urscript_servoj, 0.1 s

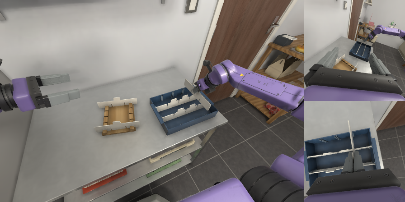R joints 146 85 32 111 63 70 4, 533 -418 126, 48 3 -88, 7 -100 0, 7. L joints 164 -14 -18 118 130 -106 88, 500 120 338, 34 -91 -26, -93 -36 3, 94. Torso joints 710. Base. Camera 125 -25 604, 64 -22 -74, -32 -95 0
servoj([2.5548, 1.4753, 0.5563, 1.9370, 1.1054, 1.2230, 0.0650]) # right
rq_move(237) # right
servoj([2.8658, -0.2515, -0.3166, 2.0563, 2.2669, -1.8515, 1.5350]) # left
rq_move(0) # left
set_torso([0.710])
set_base([0.000, 0.000, 0.0000])

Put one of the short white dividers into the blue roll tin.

servoj([2.5493, 1.4806, 0.5518, 1.9417, 1.0986, 1.2146, 0.0711]) # right
rq_move(255) # right
set_base([0.000, 0.000, -0.0001])
